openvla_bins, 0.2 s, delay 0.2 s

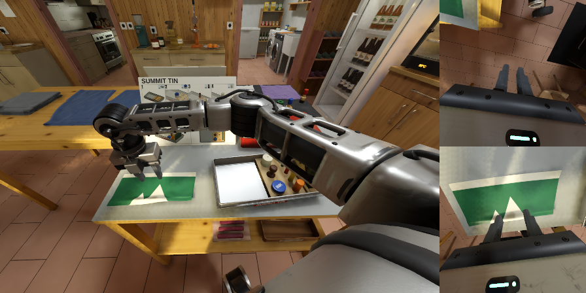R -218 93 464, 3 70 71, 99 -12 8, 44. L -425 186 218, 0 73 68, 3 68 -73, 18. Base. Head -24 43. Camera 472, 0 -73 -68

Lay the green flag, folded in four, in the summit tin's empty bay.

125 136 139 127 129 130 102 128 128 128 128 128 128 41 128 128 128 128 128
